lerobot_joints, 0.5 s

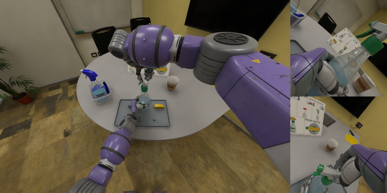R joints 115 2 -95 69 63 -107 123, 573 3 267, 0 1 -100, 52 -85 0, 16, tips 16 30 124, 24 59 125, 6 63 126, -10 42 56. L joints 28 0 -18 77 -42 2 128, 577 -5 84, 55 -82 -14, -83 -56 0, 64, tips 16 -10 124, 21 -92 127, 4 -86 125, -12 -89 122. Torso joints 456. Base. Head 0 48. Camera 154 0 591, 67 0 -74, 0 -100 0
{"right_j1.pos": 115.1, "right_j2.pos": 1.5, "right_j3.pos": -95.2, "right_j4.pos": 69.4, "right_j5.pos": 63.3, "right_j6.pos": -107.0, "right_j7.pos": 122.6, "right_grip.pos": 17, "right_thumb_x.pos": 15.6, "right_thumb_y.pos": 29.8, "right_thumb_z.pos": 123.8, "right_index_x.pos": 23.8, "right_index_y.pos": 59.1, "right_index_z.pos": 125.4, "right_middle_x.pos": 6.2, "right_middle_y.pos": 62.5, "right_middle_z.pos": 125.6, "right_ring_x.pos": -9.8, "right_ring_y.pos": 41.9, "right_ring_z.pos": 56.1, "left_j1.pos": 28.3, "left_j2.pos": -0.4, "left_j3.pos": -17.6, "left_j4.pos": 77.1, "left_j5.pos": -42.2, "left_j6.pos": 1.8, "left_j7.pos": 128.2, "left_grip.pos": 67, "left_thumb_x.pos": 15.9, "left_thumb_y.pos": -10.3, "left_thumb_z.pos": 124.5, "left_index_x.pos": 20.6, "left_index_y.pos": -92.2, "left_index_z.pos": 127.3, "left_middle_x.pos": 4.0, "left_middle_y.pos": -86.5, "left_middle_z.pos": 125.4, "left_ring_x.pos": -12.5, "left_ring_y.pos": -88.6, "left_ring_z.pos": 121.8, "t1.pos": 456.3, "forward.pos": 0.0, "left.pos": 0.0, "turn_left.pos": 0.0, "pan.pos": 0.0, "tilt.pos": 48.0}

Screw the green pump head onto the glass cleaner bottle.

{"right_j1.pos": 118.2, "right_j2.pos": 13.6, "right_j3.pos": -97.3, "right_j4.pos": 88.5, "right_j5.pos": 58.5, "right_j6.pos": -90.0, "right_j7.pos": 99.8, "right_grip.pos": 42, "right_thumb_x.pos": 15.6, "right_thumb_y.pos": 19.1, "right_thumb_z.pos": 123.7, "right_index_x.pos": 23.9, "right_index_y.pos": 74.2, "right_index_z.pos": 125.6, "right_middle_x.pos": 6.3, "right_middle_y.pos": 74.9, "right_middle_z.pos": 125.8, "right_ring_x.pos": -9.8, "right_ring_y.pos": 39.9, "right_ring_z.pos": 64.8, "left_j1.pos": 28.4, "left_j2.pos": -0.1, "left_j3.pos": -18.2, "left_j4.pos": 77.4, "left_j5.pos": -41.9, "left_j6.pos": 1.2, "left_j7.pos": 128.5, "left_grip.pos": 50, "left_thumb_x.pos": 18.0, "left_thumb_y.pos": -38.1, "left_thumb_z.pos": 120.4, "left_index_x.pos": 21.4, "left_index_y.pos": -83.7, "left_index_z.pos": 127.9, "left_middle_x.pos": 4.6, "left_middle_y.pos": -73.8, "left_middle_z.pos": 123.5, "left_ring_x.pos": -12.4, "left_ring_y.pos": -84.7, "left_ring_z.pos": 121.7, "t1.pos": 455.8, "forward.pos": -0.1, "left.pos": 0.1, "turn_left.pos": 0.0, "pan.pos": 0.0, "tilt.pos": 47.9}
